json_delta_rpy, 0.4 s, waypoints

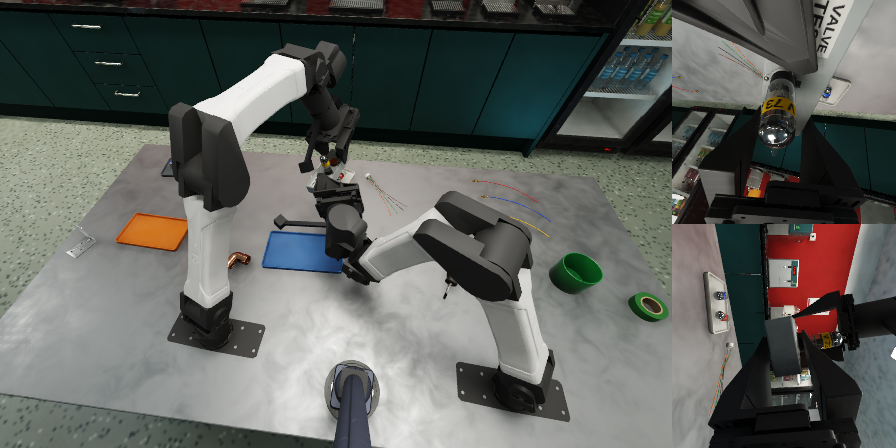R 405 137 993, 98 16 7, -10 21 97, 41. L 474 119 1017, 35 -29 -89, 34 93 -17, 50. Camera -86 13 1488, 60 11 -79, 18 -98 0

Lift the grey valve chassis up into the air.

{"right": {"position": {"x": 0.1, "y": 0.6, "z": 0.5}, "rotation": {"roll": 0.0, "pitch": -0.1, "yaw": 0.1}, "grip": 0.18}, "left": {"position": {"x": 0.2, "y": 0.1, "z": -0.4}, "rotation": {"roll": 0.0, "pitch": 0.0, "yaw": -0.1}, "grip": 0.81}}
